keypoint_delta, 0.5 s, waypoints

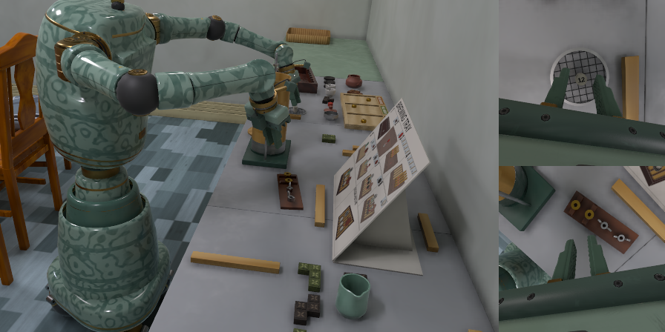R 87 469 1112, 26 92 28, 73 0 -68, 18. L 221 574 1803, 34 92 -18, -44 -1 -90, 36. Base. Camera 618, 2 44 90, 100 -4 0

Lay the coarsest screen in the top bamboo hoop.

R500500500 L500522500501499499501499499 B500500500
